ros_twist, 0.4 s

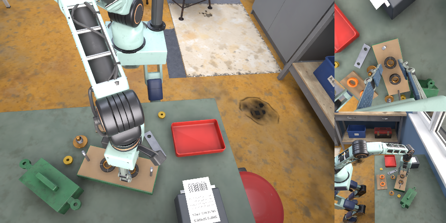R 601 -13 76, 0 0 -100, 94 -34 0, 56. Base. Camera 798 14 660, -53 15 -84, 13 99 9

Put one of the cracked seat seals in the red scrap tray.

twist: {linear: {x: -0.001, y: 0.001, z: -0.054}, angular: {x: 0.00, y: 0.00, z: 0.00}}
gripper: {position: 0.056}
cmd_vel: {linear: {x: 0.000, y: 0.000}, angular: {z: 0.000}}
